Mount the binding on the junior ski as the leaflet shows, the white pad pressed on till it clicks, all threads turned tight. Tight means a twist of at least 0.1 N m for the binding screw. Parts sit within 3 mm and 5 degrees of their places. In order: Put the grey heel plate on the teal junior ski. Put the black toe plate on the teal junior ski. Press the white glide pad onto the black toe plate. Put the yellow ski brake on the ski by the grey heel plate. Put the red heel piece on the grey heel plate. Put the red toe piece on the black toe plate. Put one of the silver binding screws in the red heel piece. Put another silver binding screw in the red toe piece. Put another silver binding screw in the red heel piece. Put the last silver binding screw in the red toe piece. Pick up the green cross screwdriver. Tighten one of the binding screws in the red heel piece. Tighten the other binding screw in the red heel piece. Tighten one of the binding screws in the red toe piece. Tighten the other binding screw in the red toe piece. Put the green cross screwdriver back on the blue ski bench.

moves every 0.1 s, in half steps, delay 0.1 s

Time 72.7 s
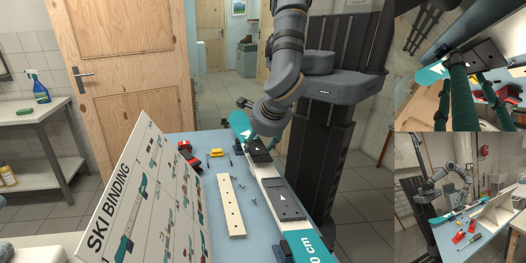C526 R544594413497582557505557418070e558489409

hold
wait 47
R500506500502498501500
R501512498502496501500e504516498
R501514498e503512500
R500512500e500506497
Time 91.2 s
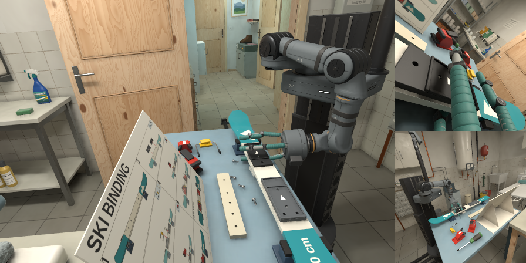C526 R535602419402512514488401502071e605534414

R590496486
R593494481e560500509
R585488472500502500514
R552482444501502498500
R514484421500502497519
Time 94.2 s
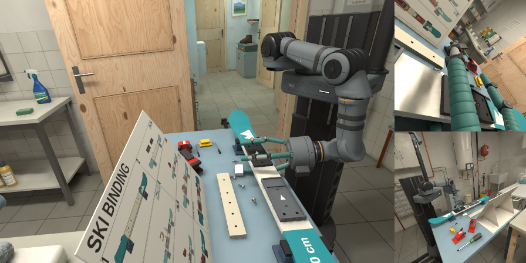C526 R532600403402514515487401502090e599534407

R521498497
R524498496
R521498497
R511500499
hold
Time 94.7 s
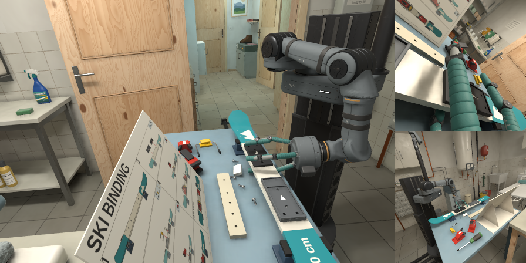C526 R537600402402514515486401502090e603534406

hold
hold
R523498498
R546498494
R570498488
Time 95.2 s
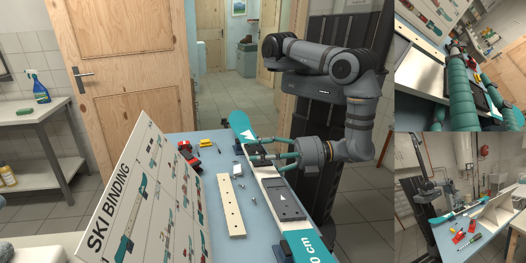C526 R540600402402514514486401502090e604534406

R581496484
R581492474500496497500
R572488461500492497494
R546488435500484500500
R521492409500476500490
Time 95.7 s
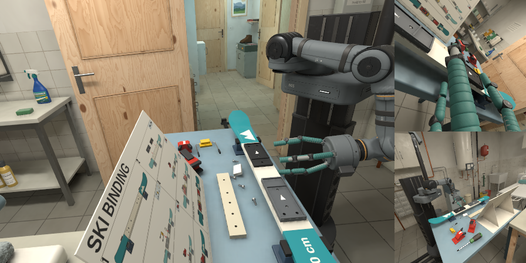C526 R560598394402515510485401501088e618533405

R506510401500474500500
R499526411499476502500
R474524440500482503500e478528492
R447512469e456514500
R431504489
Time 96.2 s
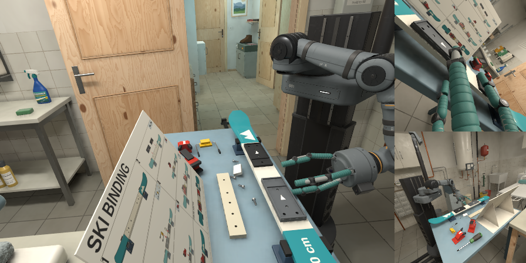C526 R556601372401514491487401498080e616538400

R431502492
R443502494
R457502496
R476500498
hold
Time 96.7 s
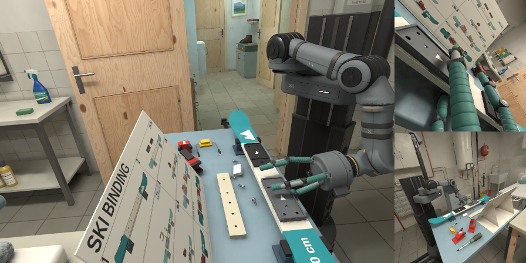C526 R543602371401514491486401499080e607538399

hold
hold
R491502498
R481502497498498499500
R474502497
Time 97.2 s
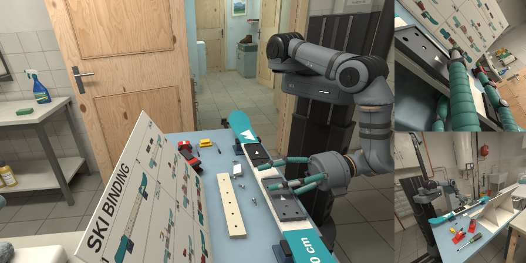C526 R541602371401514491486401499080e606538399

R476502498
R477500496
R477500494
R478500492
R479500491
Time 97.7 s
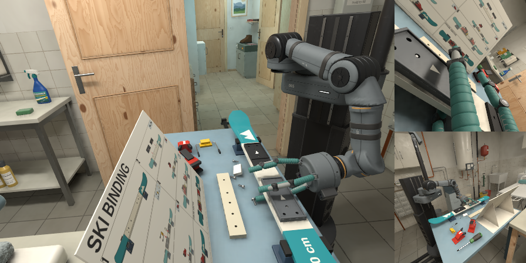C526 R535602370401514490486401499080e600537399

R481500489
R481500489
R488500493
R498500499
R513500500
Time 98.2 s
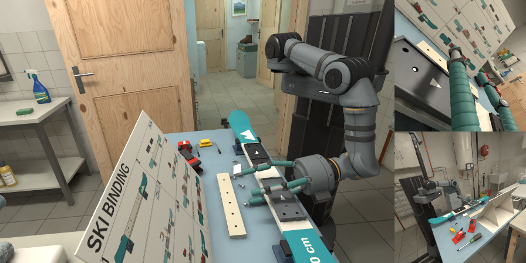C526 R530602367402514490486401499080e596538398

R522500502
R524498502
R519498503
R512500502
hold
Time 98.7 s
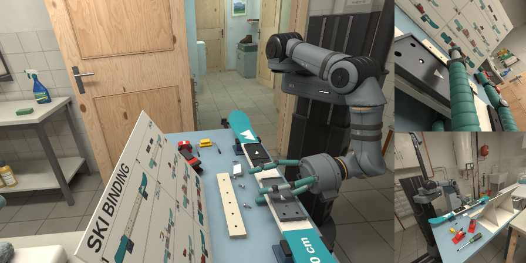C526 R535602368402514490486401499080e600537398

hold
hold
R514496501
R524494502
R513492500502502501500
R490494500
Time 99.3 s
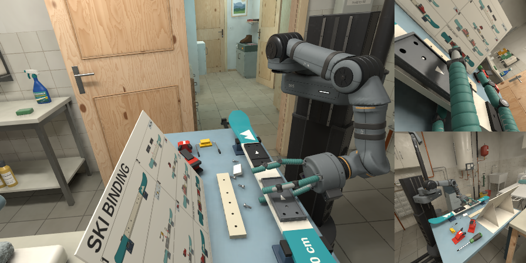C526 R539601368402514490486401499080e603537398

R477496499
R476498498
R477500499
R478502498
R478502498
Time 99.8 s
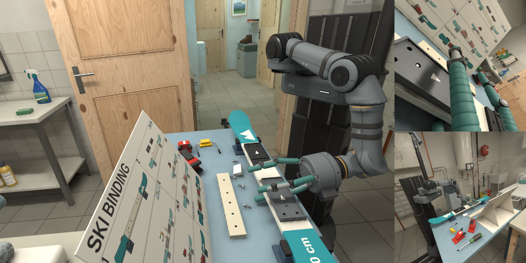C526 R534600368401514491486401499080e599536397

R480500499
R489500501
hold
R512498502
R522498502
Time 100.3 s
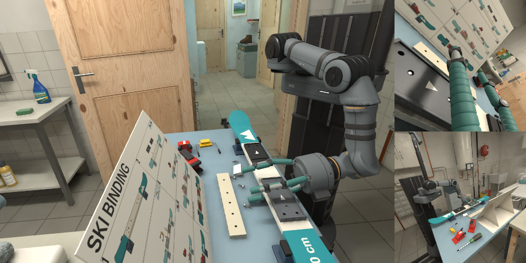C526 R530600368401514491486401499080e597536398

R524498502
R520500501
R512500502
hold
hold
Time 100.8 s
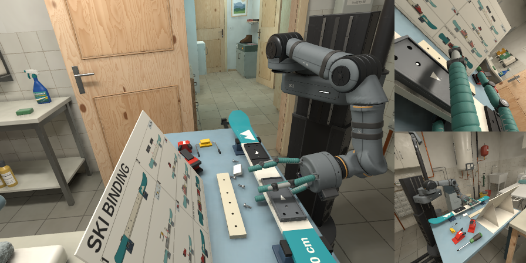C526 R535600368401514491486401498080e600536398

hold
R516500500
R527500502
R518500500
R496500499
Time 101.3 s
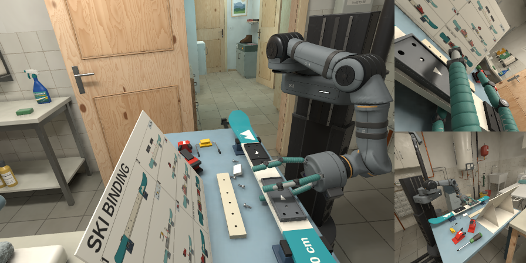C526 R539600368401514491487401499080e603536398

R481500497
R476500498e480498509
R477500499
R477500499500498500500
R478500498
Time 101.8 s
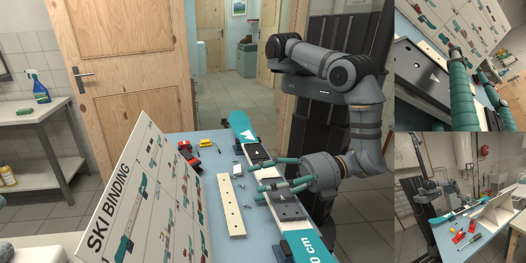C526 R533600368401514491486401498080e598536398

R481500497
R488500498
hold
R509500502
R522500502
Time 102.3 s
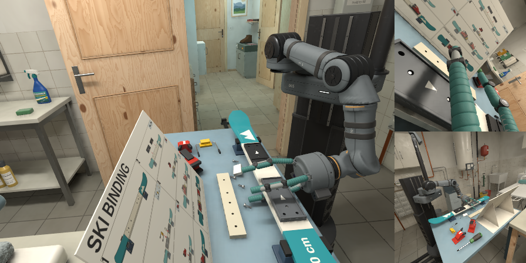C526 R531600368401514490486401498080e596536399

R524498502
R522498502
hold
R504500501
R500500500
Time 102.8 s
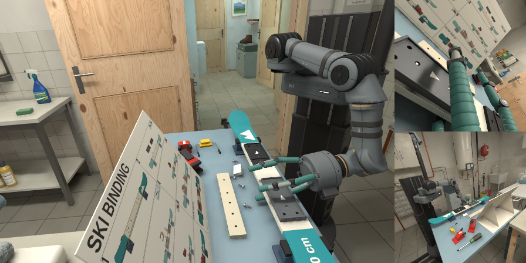C526 R535600368401514490486401498080e600536399

hold
R503500500
R523500504
R547500505
R573500506
R587500507
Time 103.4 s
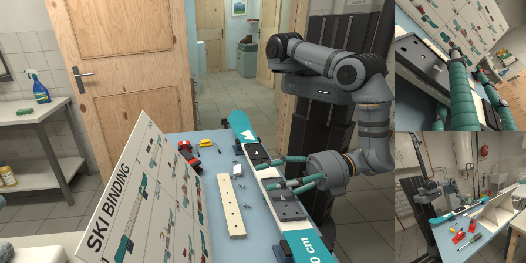C526 R542600369401514490486401498080e604536399

R593494510498502499500
R584482512498502496500
R547450513493502489500
R506420515489504485500
R478414521484506479500e457384545
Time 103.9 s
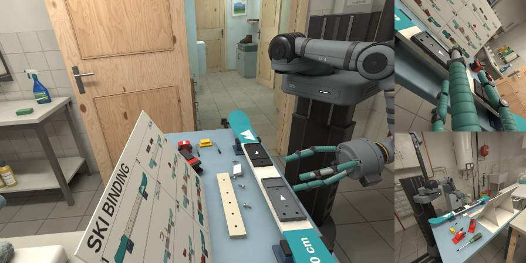C526 R561590372403520490479402503080e617523403

R471426523480508473497e447388555
R467446527477510468500
R463464529472514464500
R456482534471518460500
R455494538472520456500
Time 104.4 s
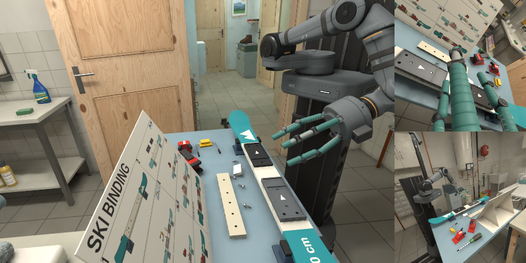C526 R551577380413548491452417528077e601496420

R457502540473524454500
R458504538473526454500
R457504537476528454500
R457506537479530457497
R459510536482532456500
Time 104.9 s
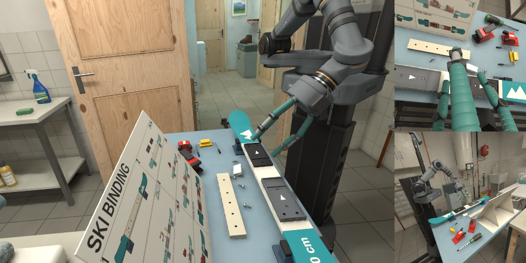C526 R540578390437578495435452559077e582481437

R459514536483534455500
R458522538486536454500
R458530538489536457500
R461544535492536460500
R463558532493534461500
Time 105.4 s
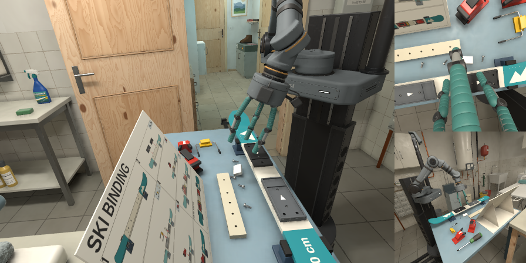C526 R530583399468595498445483581074e567477445

R469574529497530466500
R475580524498524475500e440552491
R486566514498516483500e458550491
R492544509499508492500
R499522504
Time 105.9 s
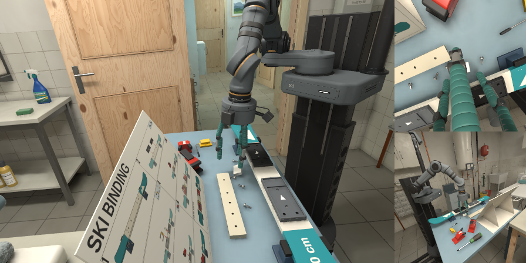C526 R523602405492600501462496592074e549489443

R500508503498500499500
hold
hold
R497518497501502498500
R497534495500502497500
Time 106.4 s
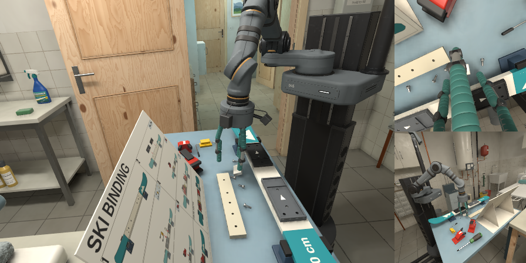C526 R523604406493600500462497593074e548489443

R498536496500502497500
R498528499
R499516502
hold
hold
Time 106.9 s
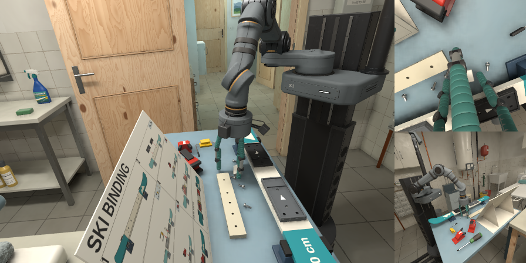C526 R522611405495600501463497593074e546495440

R500498500500500500472
hold
R500500500
hold
hold
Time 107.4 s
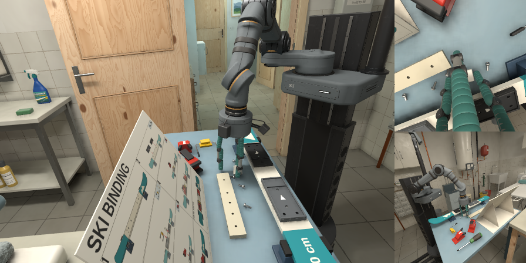C526 R522611405495600501463498593057e546494440

hold
hold
hold
hold
hold
R499480502500498500500
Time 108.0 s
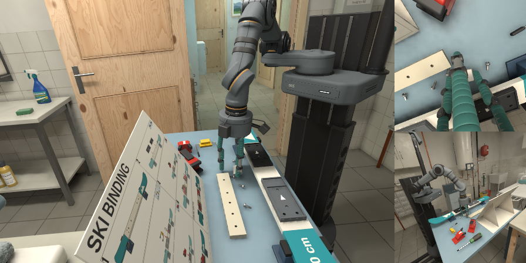C526 R522611405495600500463498593056e546494440

R501456498498492499500
R512432495496474499500
R522418489491456498500
R530416486487438500500
R536428485486426501500
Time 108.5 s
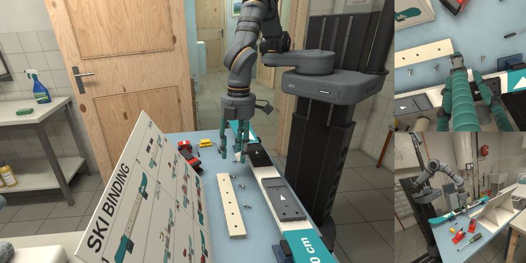C526 R526593403496600492436503577056e551481448

R537452484483420504500
R538476482482416506500
R538492482481416510500e520494529
R538498482480418515500e521500528
R538502482480420517500e522502526
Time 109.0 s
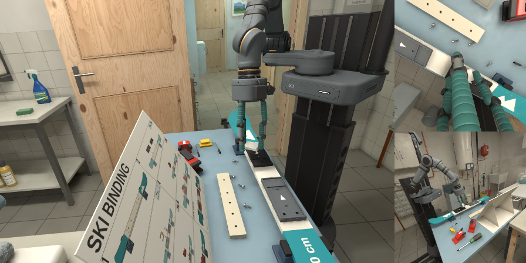C526 R536586398499597474401502510056e557476457

R538506482479420519500
R537514484479424522500
R533522486479432522500
R520530491486456514500
R509532495492478506500
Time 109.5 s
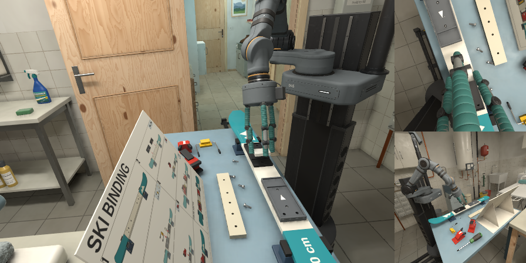C526 R545590395502591459415481452056e563481461

R503522497
hold
R500500500
hold
hold
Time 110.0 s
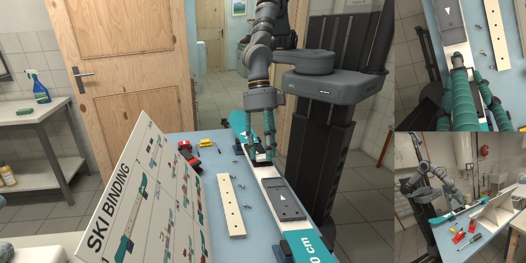C526 R545593394503591458416479449056e563484461

R500504500503500503500
R500506500503500505500
hold
R500502500
hold
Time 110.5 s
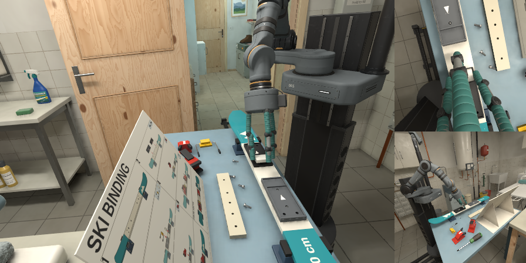C526 R545594394501591459417478449056e563483460

hold
R500504500
R502510501501502498500
R502512501
R500510500
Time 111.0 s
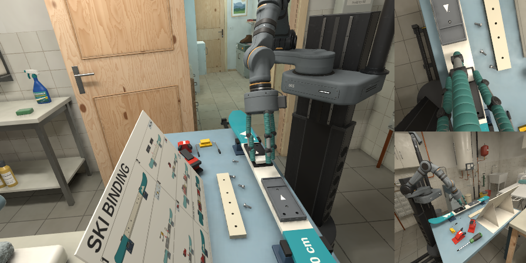C526 R545596394501591460416479450056e563484459

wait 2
R500508500
R500512500
R500516500
R500518500
R500520500
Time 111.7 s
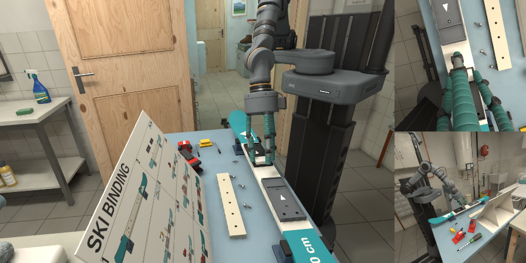C526 R545596394501591459416478450056e563485459

R500516500
R500510500
R500502500
R500498500
R500496500
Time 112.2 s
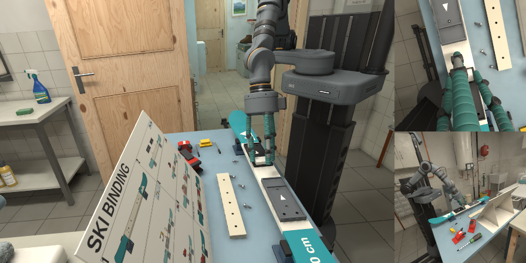C526 R545596394501591460416479450056e563485459

hold
hold
hold
R500502500
R500506500
hold
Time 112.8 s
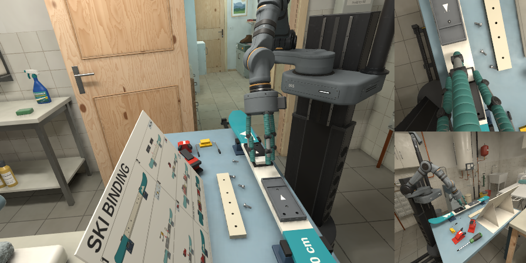C526 R545596394501591460416479450056e563485459

hold
R502502501500500500512
hold
hold
hold
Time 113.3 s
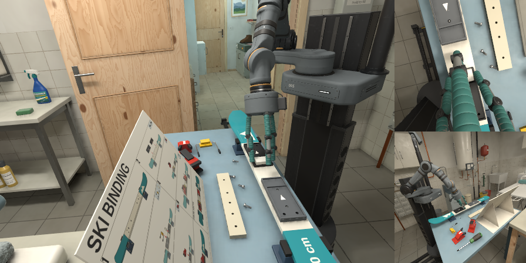C526 R545596394501591460416478450063e563485459

hold
hold
R496478502501500498500
R491460511503500497495
R472470537509504486500
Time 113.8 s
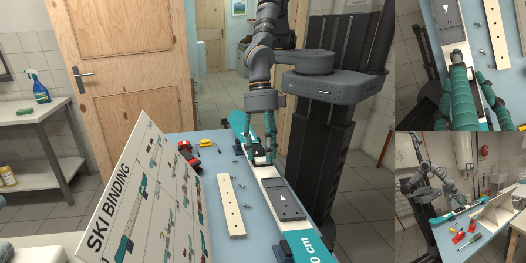C526 R545593395501592460416479450068e563483460

R453492563516508477492
R439510580523510472500
R435518584524510471494
R437520585526510472500
R436520587526510472494
